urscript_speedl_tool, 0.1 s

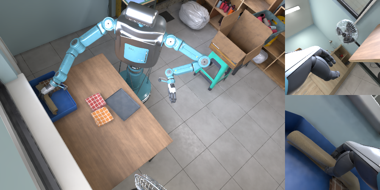R -556 1461 730, -27 94 -22, -74 -35 -57, 27, tips 15 22 124, 21 64 125, 4 64 126. L 423 1391 740, 12 77 -63, -14 64 75, 28, tips 15 -25 125, 21 -68 125, 4 -68 125. Base. Camera 1505, 12 87 48, 99 -13 0

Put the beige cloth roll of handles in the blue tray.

speedl(in_tool([-0.001, 0.015, 0.024, 0.00, 0.00, 0.00]), a=5) # right
rq_move(222) # right
set_thumb([0.000, 0.000, 0.000]) # right
set_index([0.000, 0.000, 0.000]) # right
set_middle([0.000, 0.000, 0.000]) # right
speedl(in_tool([0.000, 0.000, 0.000, 0.00, 0.00, 0.00]), a=5) # left
rq_move(180) # left
set_thumb([0.000, 0.000, 0.000]) # left
set_index([0.000, 0.000, 0.000]) # left
set_middle([0.000, 0.000, 0.000]) # left
set_base([0.000, 0.000, 0.00])
